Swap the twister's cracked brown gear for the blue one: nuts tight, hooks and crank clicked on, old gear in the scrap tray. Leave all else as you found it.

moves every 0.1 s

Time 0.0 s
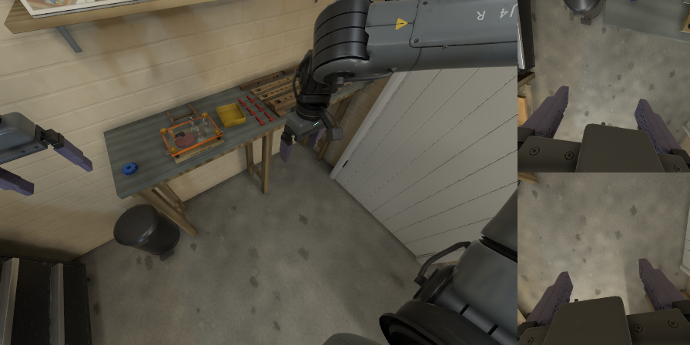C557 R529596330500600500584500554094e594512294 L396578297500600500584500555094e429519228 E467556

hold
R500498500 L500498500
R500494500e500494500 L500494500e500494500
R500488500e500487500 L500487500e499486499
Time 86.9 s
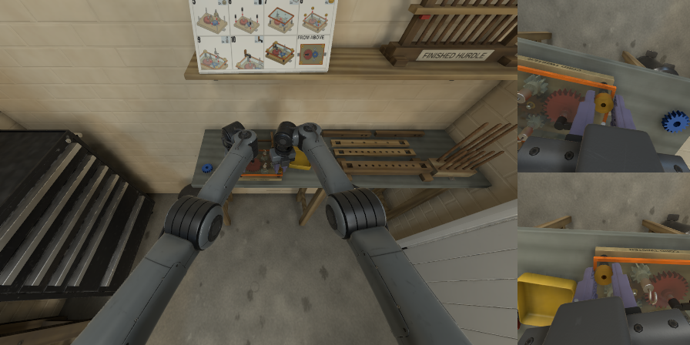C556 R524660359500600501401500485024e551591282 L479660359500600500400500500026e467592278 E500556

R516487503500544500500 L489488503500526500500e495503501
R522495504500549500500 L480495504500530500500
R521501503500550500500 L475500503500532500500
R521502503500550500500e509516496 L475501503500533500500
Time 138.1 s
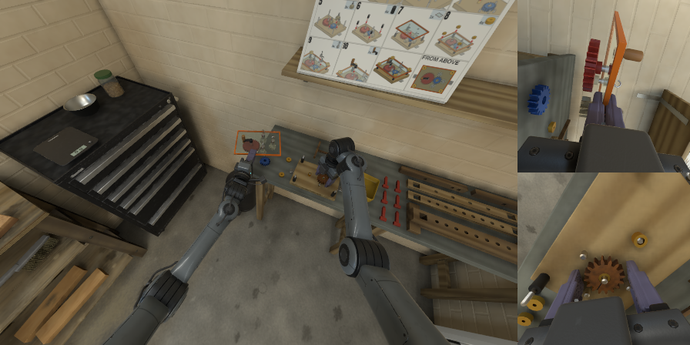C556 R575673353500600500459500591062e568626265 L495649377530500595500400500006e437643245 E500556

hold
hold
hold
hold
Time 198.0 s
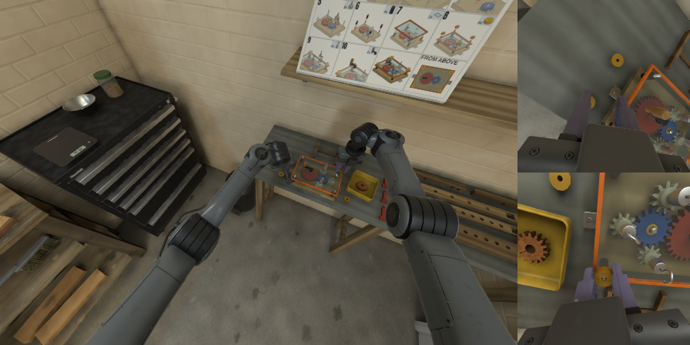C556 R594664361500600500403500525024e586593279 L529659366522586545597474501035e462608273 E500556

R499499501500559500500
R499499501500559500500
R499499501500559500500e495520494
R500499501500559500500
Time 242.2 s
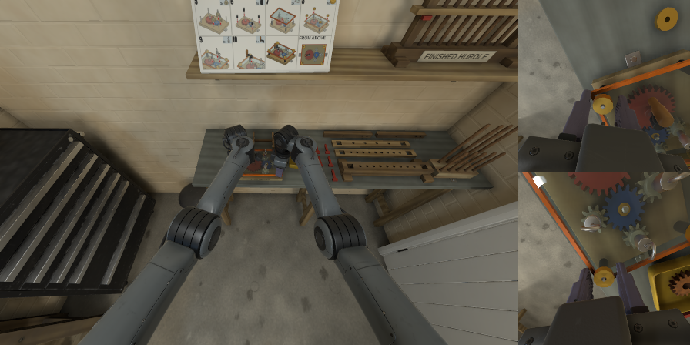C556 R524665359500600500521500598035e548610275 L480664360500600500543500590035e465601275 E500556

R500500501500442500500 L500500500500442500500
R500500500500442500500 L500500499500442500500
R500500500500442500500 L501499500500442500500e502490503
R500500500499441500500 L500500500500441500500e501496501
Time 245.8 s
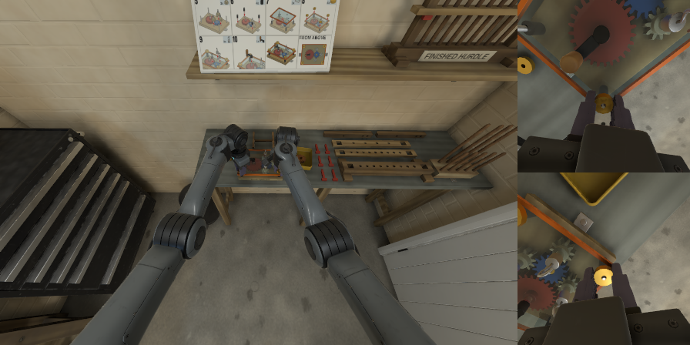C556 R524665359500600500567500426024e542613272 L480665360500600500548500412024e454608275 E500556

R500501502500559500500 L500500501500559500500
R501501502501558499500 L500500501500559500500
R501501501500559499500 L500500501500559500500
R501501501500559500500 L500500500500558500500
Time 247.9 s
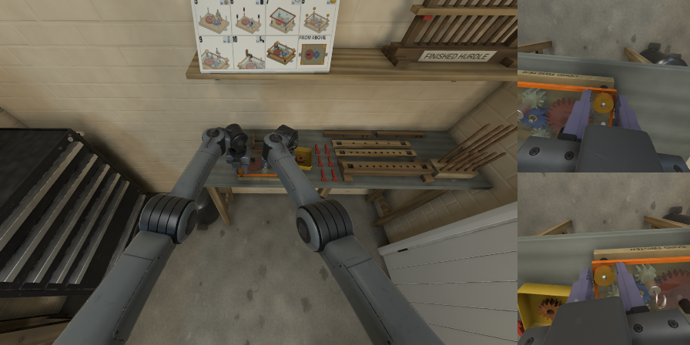C556 R525665359500600500403500478035e535595277 L480664360500600500400500500035e451595281 E500556

R500500500500441500500 L500500500499441500500
R500500500500441500500e506519494 L500500500500441500500e503522491
R500500500500441500500 L500500500500441500500
R500501499500441500500 L500501499500442500500
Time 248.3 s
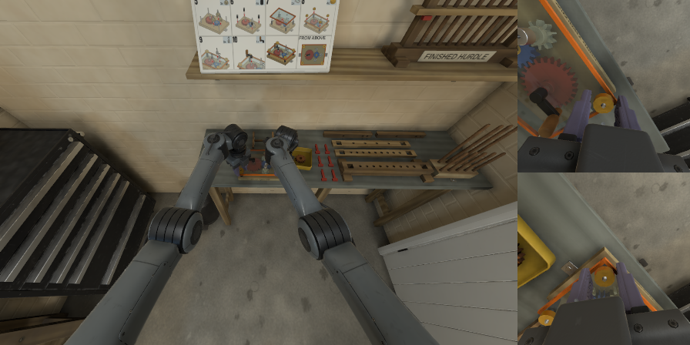C556 R524665359500600500457500410035e537603275 L480665360501600500438500422035e452604278 E500556

R499500500500441500500 L500500500500442501500
R500500500500442500500 L500500500500441501500
R500501500499442500500 L500501500500441500500
R501500501499441500500 L500500500500442500500
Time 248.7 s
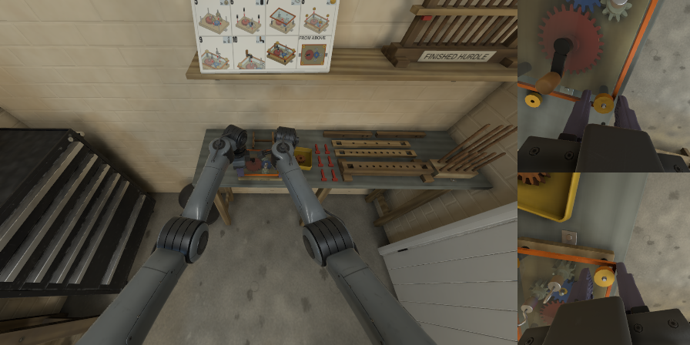C556 R524665359501600500544499410035e541611272 L480665360500600500523500403035e455611274 E500556

R500500501500441501500 L500500500500442500500
R500500500500442501500 L501500500500442500500
R500501499500442501500 L500501500500441501500
R500500500500442501500 L500500501500441501500
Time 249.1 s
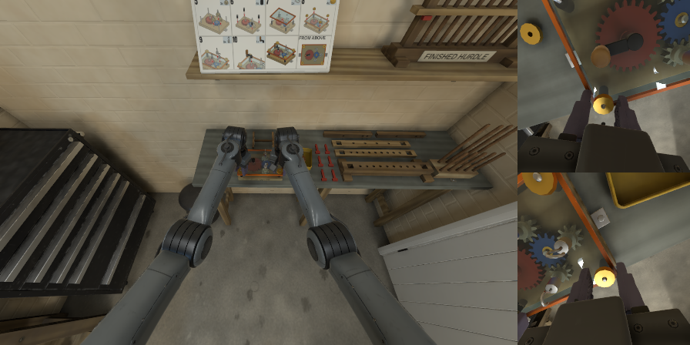C556 R524665359500600500598500479035e544615271 L480665360500600500590500457035e457613272 E500556

R500500501500442500500 L500499500500442500500
R500500500500442500500 L500500500500442500500
R500500500500441500500 L500500500500442500500
R501499501500441500500 L500500500500441500500e512480507
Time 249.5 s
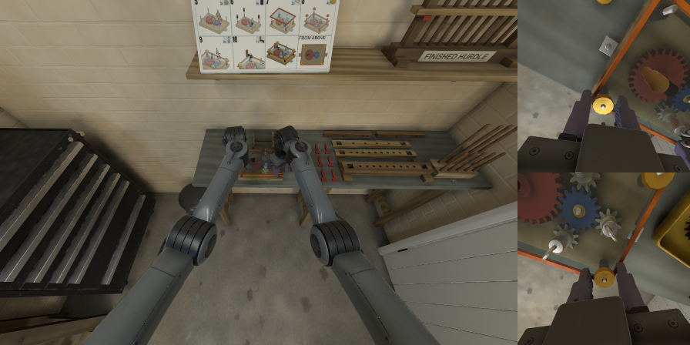C556 R524665359500600500577500563035e546614272 L480665360501600500590499544035e461609273 E500556

R500499501500442500500 L500500500499441500500
R500500500500442500500 L500499501500442501500
R499500500499441500500e508479512 L499500500500442501500
R500500500499442500500 L500500500500442500500
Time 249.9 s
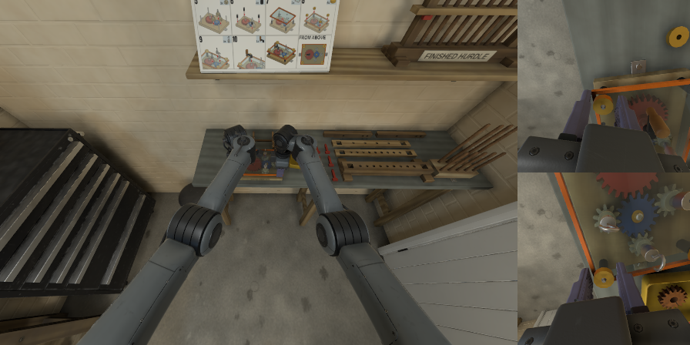C556 R524665359501600500499500600035e549607276 L480665360500600500522500598035e466599276 E500556

R500499500500442501500 L501499500500442500500
R500500499500442501500 L500499500500441500500e501492502
R500500499500442500500 L500500500499441500500e500498500
R500500500500441500500 L499501500500441500500e499502500
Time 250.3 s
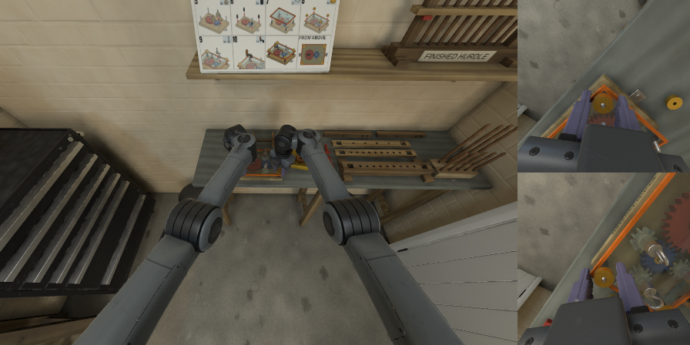C556 R524665359500600500421500562035e551598280 L480665360500600500437500578035e466594277 E500556

R500500501500441500500 L500500500500441500500e500500500
R500500500500442500500e499492502 L501500500500441500500e500499501
R500500500500444500480e499497501 L500500500500444500480
R500500500500459500500 L500500500500460500500
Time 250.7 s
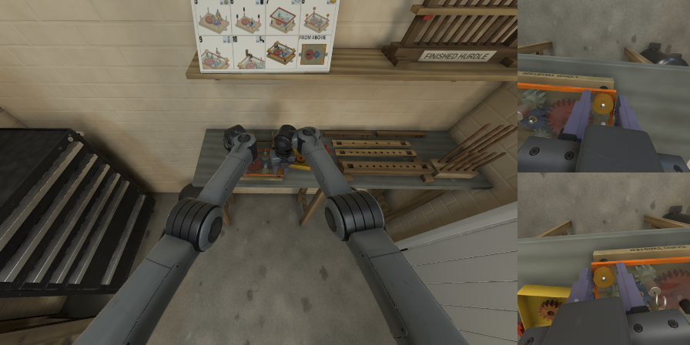C556 R524665359500600500402500482035e551593282 L480665360500600500400500505035e467593278 E500556

R500499501500477500500 L500499500500477500500
R500499501500490500500 L500500500500489500500
hold
R500501499
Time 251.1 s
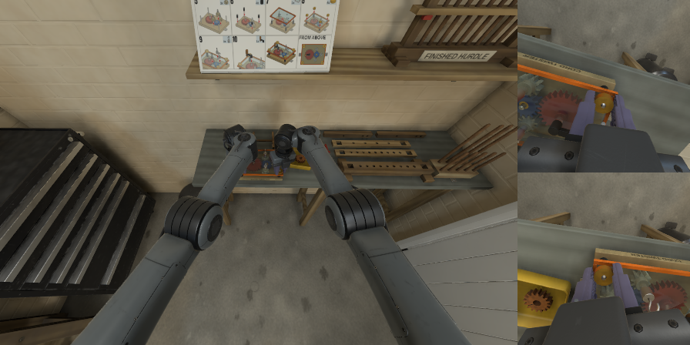C556 R524665359500600500405500469026e551592282 L480664360501600500400501490025e467592278 E500556

hold
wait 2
R500501499500525500500 L500500500500525500500
R500501499500550500500e501512497 L500500500500550500500e499510497
R500501499500558500500 L500500500500559500500
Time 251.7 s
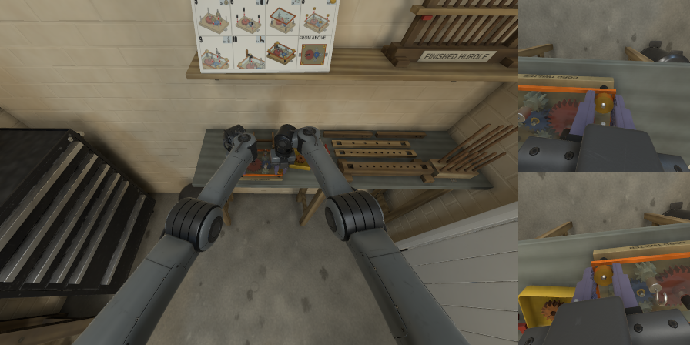C556 R525665359500600500400500504026e551594281 L480664360500600500404500527025e466594277 E500556

R500501499500559500500e499519494 L500500500500559500500
R499501499500560500500 L499500500500559500500
R499500500500561500500 L499500500500559500500e492523494
R499500500500560500500 L499500500500559500500
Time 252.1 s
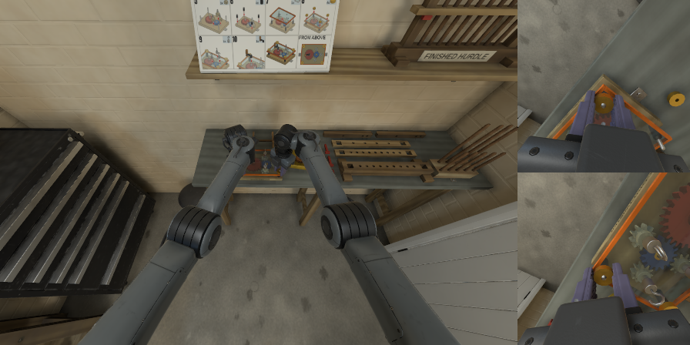C556 R525665359500600500441500581026e551602279 L480664360500600500462500592025e464602275 E500556

R499500500500560500500 L500500501500559500500
R499500500500560500500 L499500501500559500500
R498500500500560501500 L499500501500559499500
R498500501500560501500 L499500501500559499500
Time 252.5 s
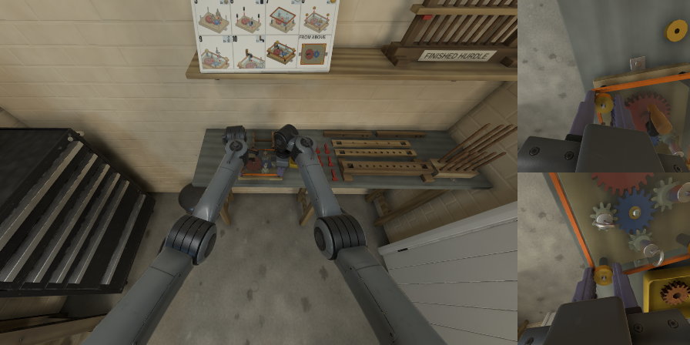C556 R525665359500600500526500597026e548611274 L480664360500600499548500588025e460610273 E500556

R498500501500560500500 L499500501501559500500
R498500501500560500500 L499500501501559500500
R499500502501560500500 L500500501500558499500
R499500502501560500500 L500500501500558499500
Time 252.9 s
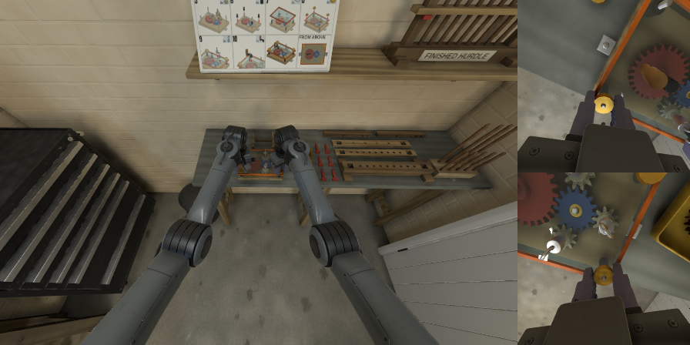C556 R525665359500600499592500540026e546614272 L480664360500600500599500517025e457612272 E500556

R499500502501560500500 L500500501500559499500
R499500502501560500500 L500500501500559499500
R500500502501560499500 L500499501500559499500
R500500502501560499500 L500499501500559500500
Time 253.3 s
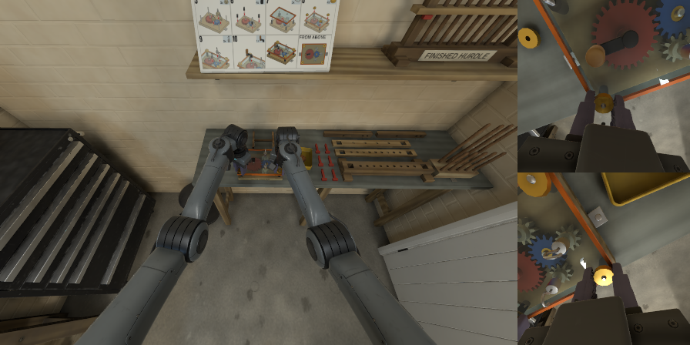C556 R524665359500600499588500453026e543614271 L480664360500600500574500433025e455610274 E500556

R500500502501560499500 L500499501500559500500
R500500502500560500500e489481507 L500499501500559500500
R501500502500560500500 L500499501500558500500
R501500502500560499500 L500499501500558499500
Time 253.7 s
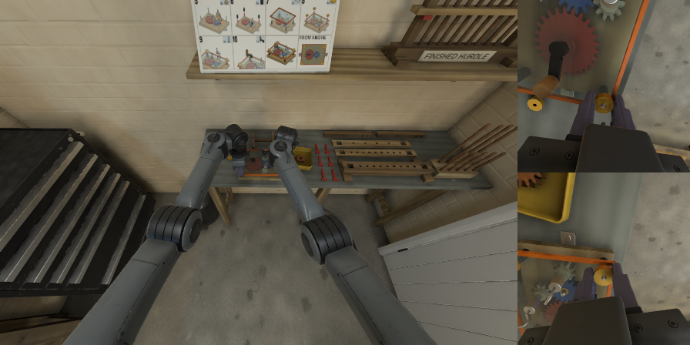C556 R524665359500600500519500402026e539607274 L480665360500600500494500400025e452601279 E500556

R501500501500561499500 L500499500500559500500
R501500501500561500500 L500499500500559500500
R501500500500561500500 L500499500500559500500e500491503
R501500500500561499500 L500499500500560500500e500497501
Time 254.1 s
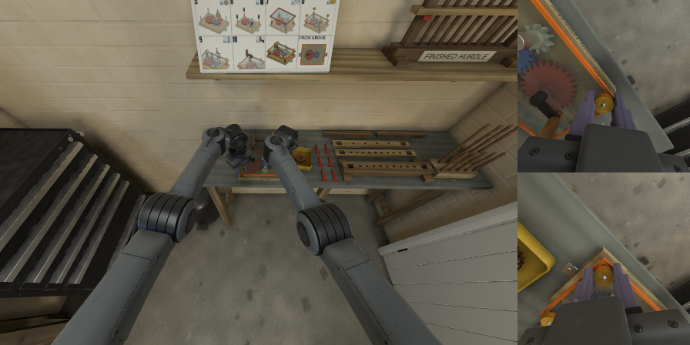C556 R524665359499600500434499425026e535598277 L480665360500600500419500441026e451594281 E500556

R500499500500560499500 L500499500500560500500e500500500
R500499501500560500500e499492502 L500500501500559500500e500502499
R500499501500557500500e500499500 L500500500500557500500e500500500
R500499500500542500500 L500500500500543500500
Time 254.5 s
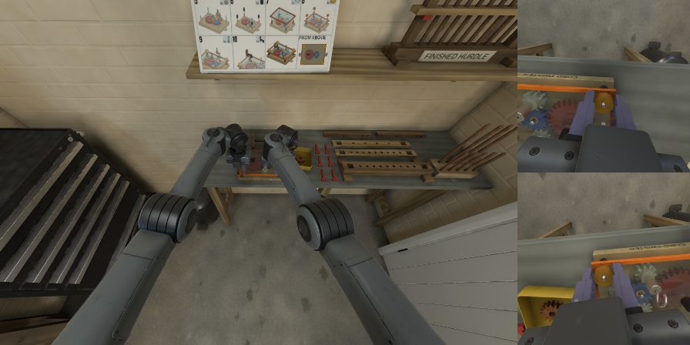C556 R525665359500600500400500502026e535594278 L480665360500600500403500525026e451594281 E500556

R500499500500525500500 L499500500500525500500
R500499500500512500500 L499500500500511500500
hold
L500500500500500500500
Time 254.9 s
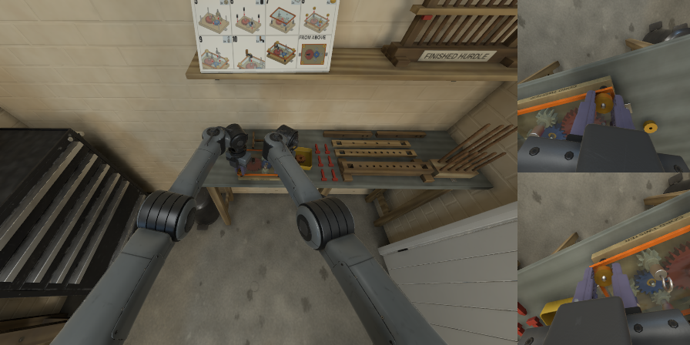C556 R525665359500600500403500526024e535593278 L480664360500600500411500547024e451592282 E500556

hold
R500500500500501500500 L500500500500502500500
R500500500500512500500 L500500500500512500500
R500500500500522500500 L500500500500522500500
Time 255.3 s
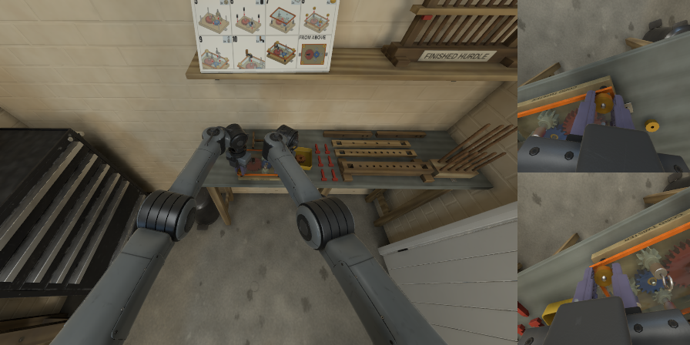C556 R525665359500600500405500532024e535593278 L480665360500600500415500552024e452592282 E500556

R499500500500517500500 L500500500500518500500
R499500500500508500500
hold
hold
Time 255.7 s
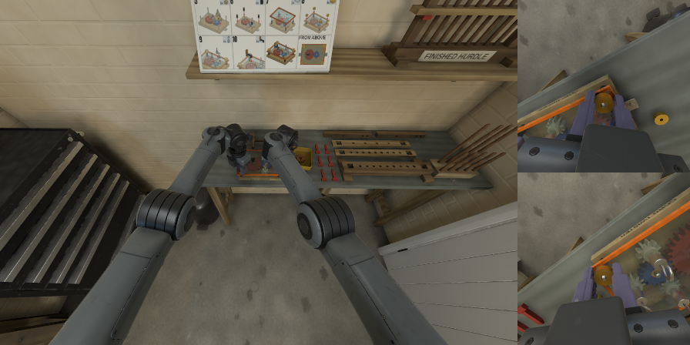C556 R525665359500600500411500545025e535592278 L480665360500600500423500564025e452591282 E500556

L499500500500502500510
hold
hold
hold
hold
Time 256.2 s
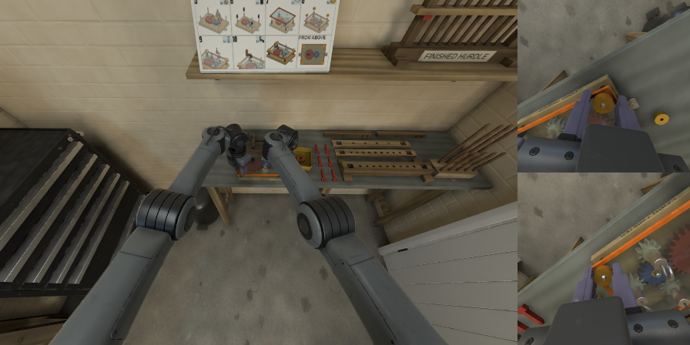C556 R525665359500600500411500546025e535592278 L480665360500600500424500565035e452591282 E500556

hold
L500499500500496500500
L500499500500476500500
L500500500500456500500e499511497
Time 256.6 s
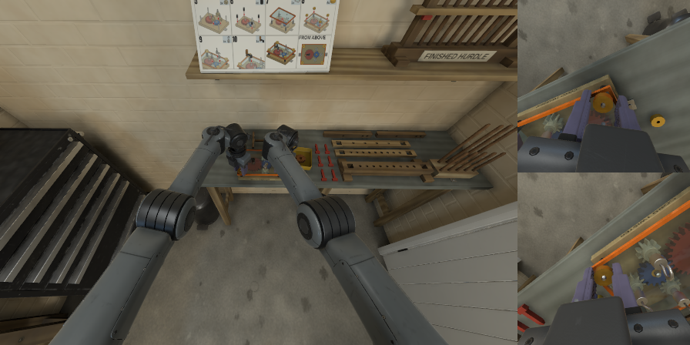C556 R525665359500600500411500546025e535592278 L480664360500600500415500553035e451592282 E500556

L500501500500447500500
L499500500500444500500
L500500500500444500500
L500500500500444500500e504522492
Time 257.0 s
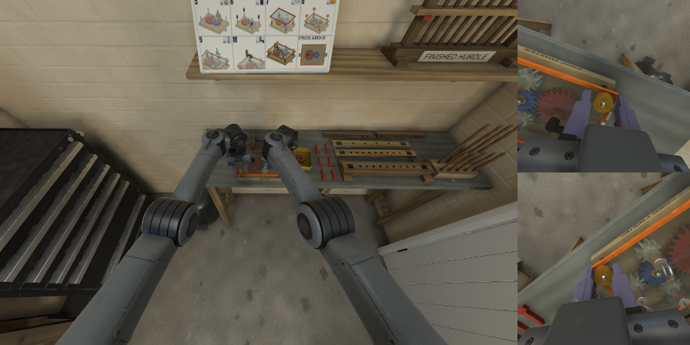C556 R525665359500600500411500546025e535592278 L480665360500600500404500473035e451599280 E500556

L500500500500444500500
L500500500500445500500
L500500500499445501500
L499500500499445501500
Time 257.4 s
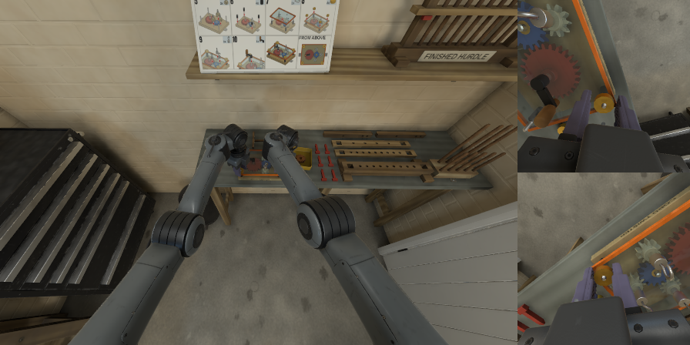C556 R525665359500600500411500546025e535592278 L480665360500600500457500410035e454607276 E500556

L499500500500445500500
L500500500500448500480
L501500500500463501500
L500500500500481501500
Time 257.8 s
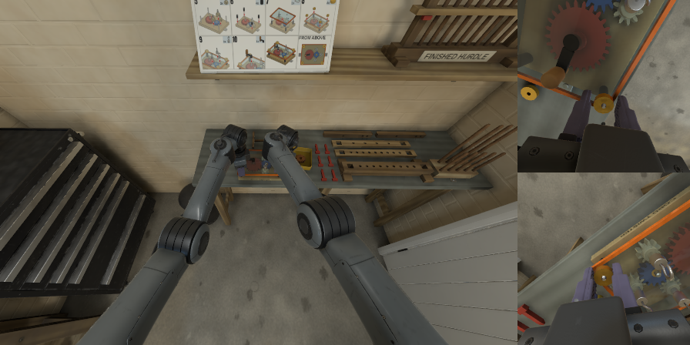C556 R525665359500600500411500546025e535592278 L480664360500600500529500404031e456611273 E500556

L499500500500493500500
hold
hold
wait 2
L499500500500521500500
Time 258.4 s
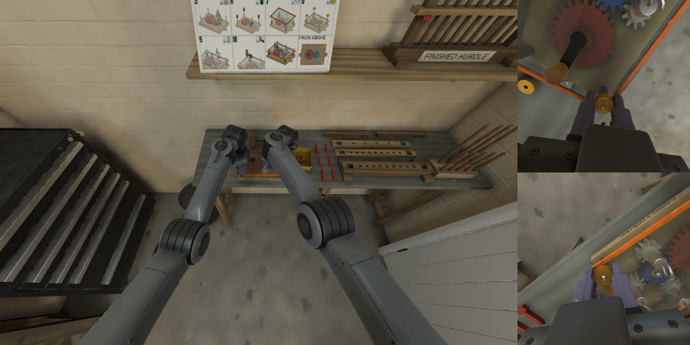C556 R525665359500600500411500546025e535592278 L480665360500600500534500406024e456612273 E500556

L499500500500542500500
L499500501501551500500
L500500501501553500500e496492505
L500500501500553500500
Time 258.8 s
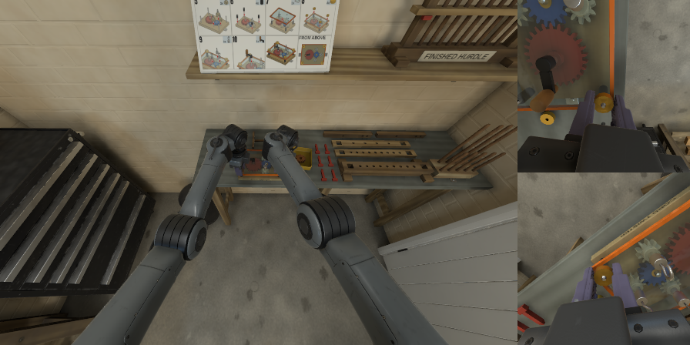C556 R525665359500600500411500546025e535592278 L480665360500600500467500405026e454609275 E500556

L500500500500553500500
L500500501500552499500
L500500500500553499500
L500499500500553500500
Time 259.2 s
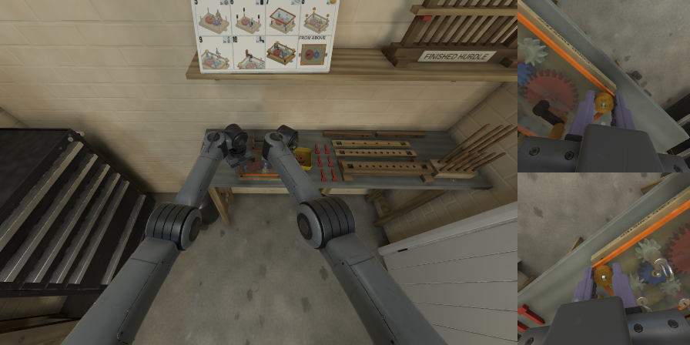C556 R525665359500600500411500546025e535592278 L480665360500600500410500456026e452600279 E500556

L500499500500552500500
L500499500500551499500e500486505
L500499500500549500500
L500499500500535500500
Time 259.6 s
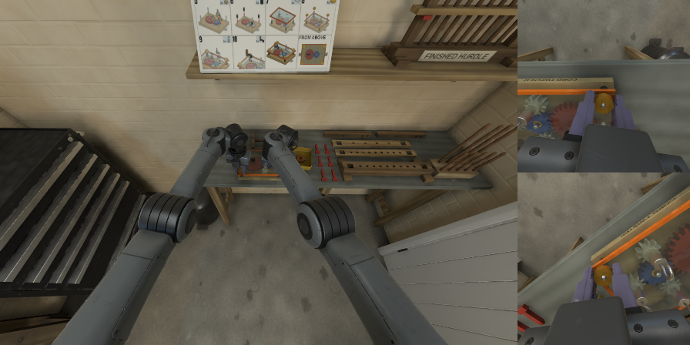C556 R525665359500600500411500546025e535592278 L480665360500600500405500530026e452593282 E500556

L500499500500520500500
hold
L500500501500502500500
hold
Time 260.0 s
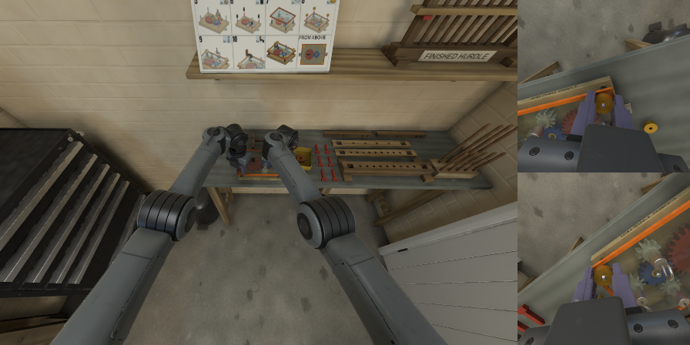C556 R525665359500600500411500546025e535592278 L480665360500600500412500547024e452592282 E500556

hold
L500500500500512499500e499505499
L500500500500522499500e498507498
L499500500500517500500
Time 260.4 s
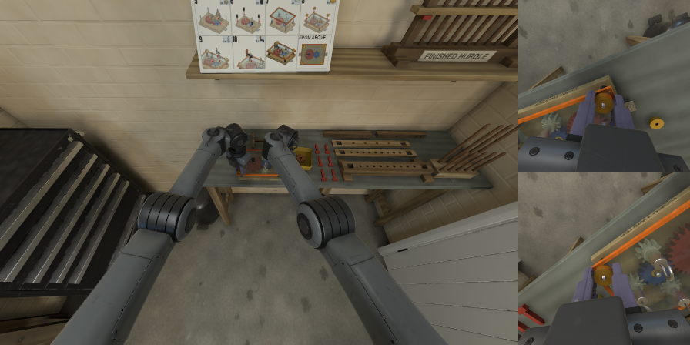C556 R525665359500600500411500546025e535592278 L480665360500600500420500560025e451593281 E500556

L499500500500508500500
hold
hold
R499499500500501500510 L499500500500502500510
hold
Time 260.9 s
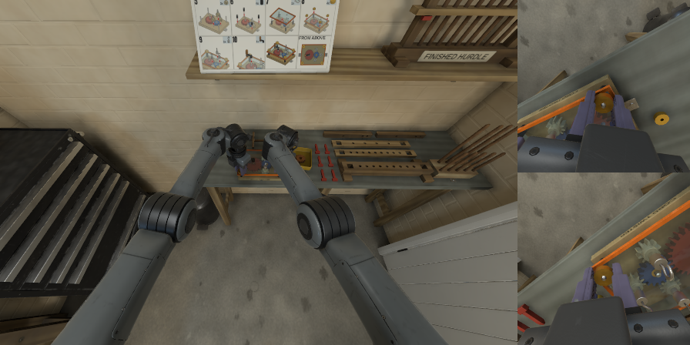C556 R525665359500600500411500546025e535592278 L480665360500600500424500564025e451593281 E500556

hold
hold
hold
hold
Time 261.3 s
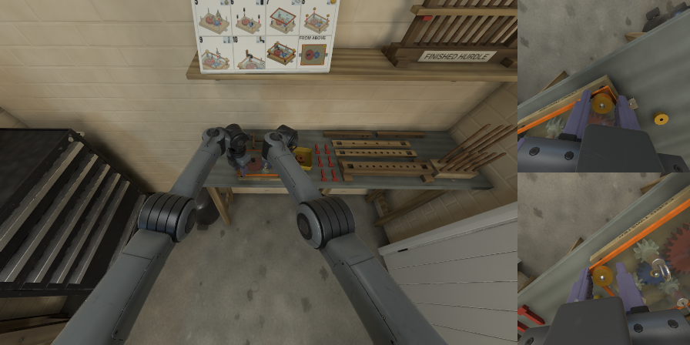C556 R524665359500600500411500546035e535592278 L480665360500600500424500565035e451593281 E500556

R502493500500493500500 L500493500501492500500
R503481500501480500500 L499481501502477500500
R509478501503468499500e501512497 L496478502503464499500e496513497
R517486502506458498500e511538491 L492486503506455498500e496529491
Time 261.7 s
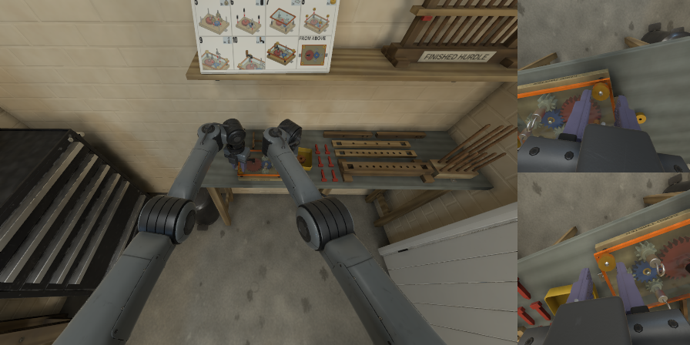C556 R527658360500600504401500512035e535593278 L478657361501600504405499530035e450596281 E500556

R523497500507453497500e522550488 L489496502508450497500e497540485
R525501500508450495500 L489499503509448495500e498543481
R526501502509449494500 L488499505510447493500
R526501502509450492500 L488500505510447490500
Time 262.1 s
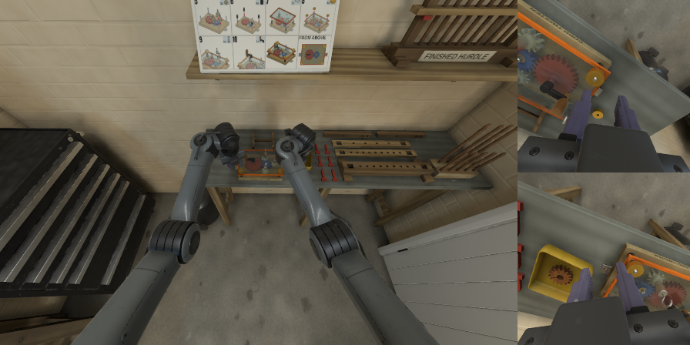C556 R538657361500599517420510441035e546614272 L473657363501598519412510454035e449614273 E500556

R526500501510451490500 L488500504509447488500
R526500502510451488500 L489500504509448487500
R527500502509451486500 L489499505510449485500
R526499502509452485500 L488499505510450483500
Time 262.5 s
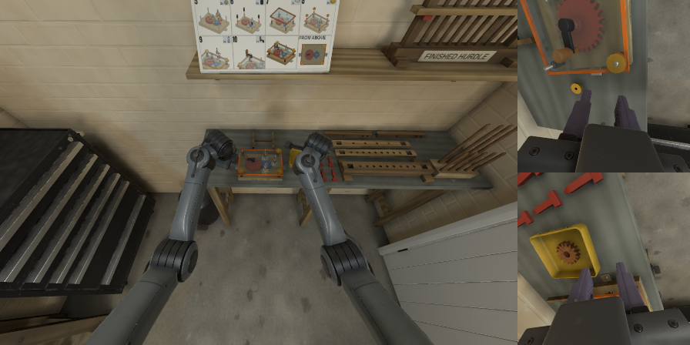C556 R550657361501595532484531406035e555628263 L468656365501594534475533409035e446626265 E500556

R526499502509453483500 L488499504510450481500
R526499503510454481500 L488499504510451479500
R526499503510455480500 L488499505510452477500
R525499502509457479500 L488499505509453475500
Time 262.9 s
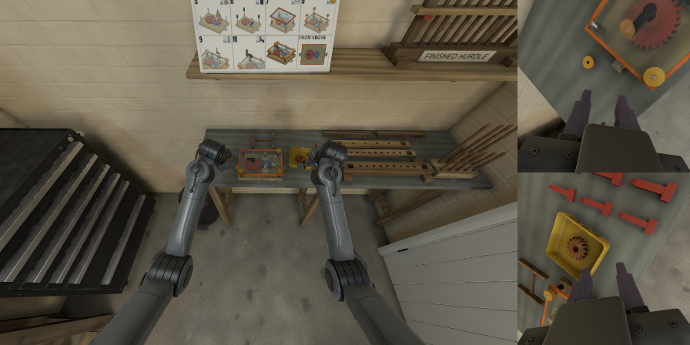C556 R561656362501589546557537427035e559637254 L463656367501588548554540426035e442634257 E500556

R520499502507466482500 L490499503508463479500
R510499501504483491500 L495499502504481489500
R502499500501496498500 L498500501
R499500501
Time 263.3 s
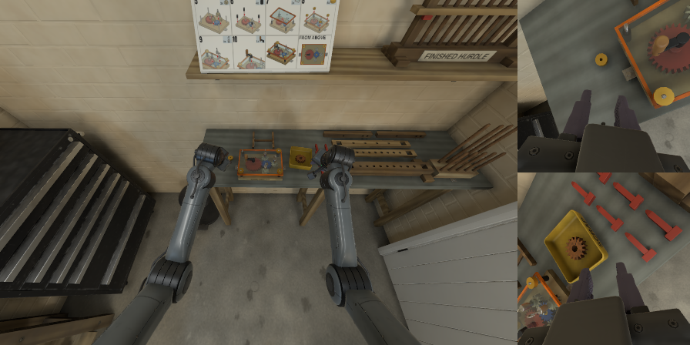C556 R565656363500587550576532444035e560639250 L461655367501585553576534445035e441637254 E500556

hold
hold
R498500501500500500500 L498500499 B500500498
R496500502500499500500 L495499499500499500500 B500501496
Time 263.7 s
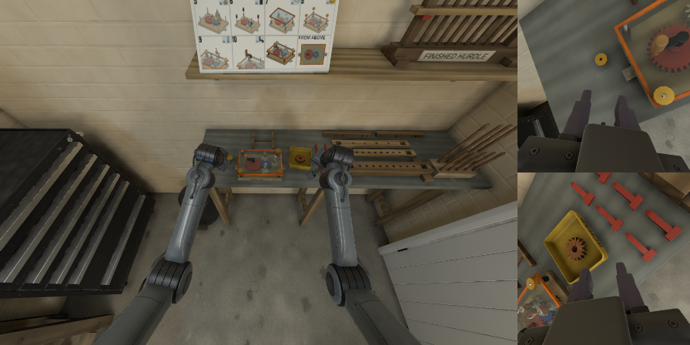C556 R564656363500587550576532444035e560639251 L460655367501585553576534445035e441637254 E500556

R494500502 L494500498 B500501495
R491500503500498500500 L492500498500499500500 B500501493
R490500504 L490501497500498500500 B501502491
R488499505500498500500 L488500496500497500500 B501502489
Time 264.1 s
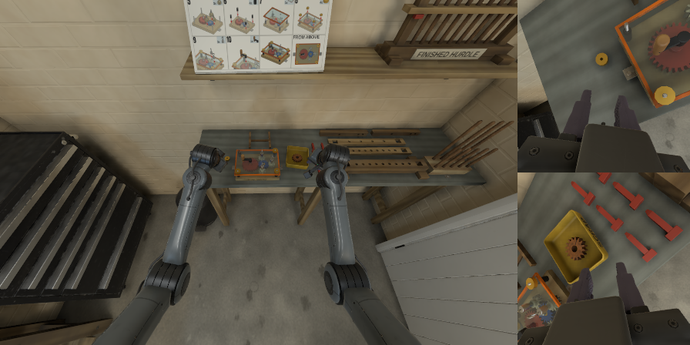C556 R561656364499587550578532446035e558638252 L456656366499585553578534447035e439638252 E500556

R485499505500497500500 L486500495500497500500 B500502487
R485500505500497500500 L485500494500497500500 B500502486
R484501505500497500500 L484501494500497500500 B501503484
R481500506500496500500 L482500494500497501500 B501503483
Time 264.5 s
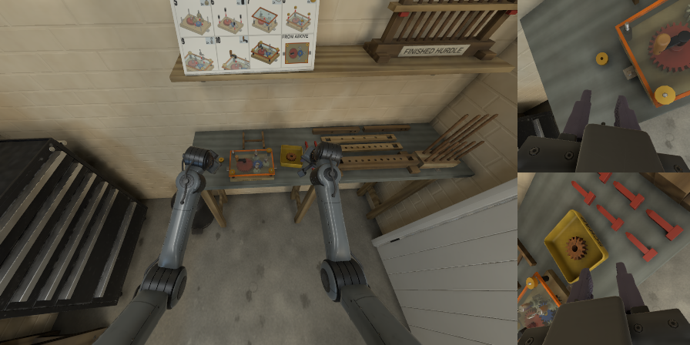C556 R554656367497587550580532449035e556637254 L449656363497585553580534451035e437640250 E500556

R479499506500496500500 L480500493500497501500 B501504482
R479500506500496500500 L479500491500496500500 B501504481
R478501506500496500500 L478500491500495500500 B501504479
R477500506500496500500 L478500490500495500500 B501503478
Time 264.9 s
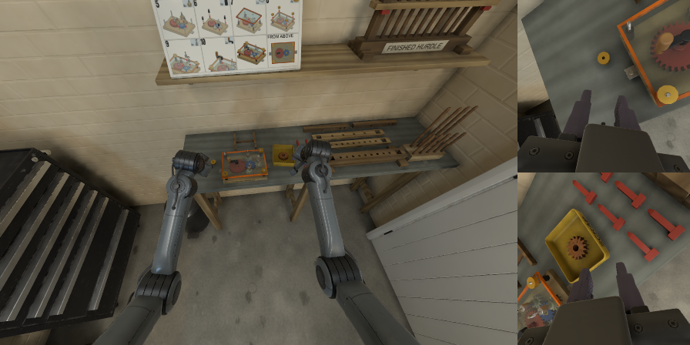C556 R544656369494587549583532455035e552635256 L440655360493585553583534456035e433642246 E500556

R475500506500495500500 L478500489500496500500 B501503478
R474500506500495500500 L477500489500496500500 B501504477
R474499505500496500500 L476500488500495500500 B501505477
R474499504500495500500 L476500487500495500500 B501505476
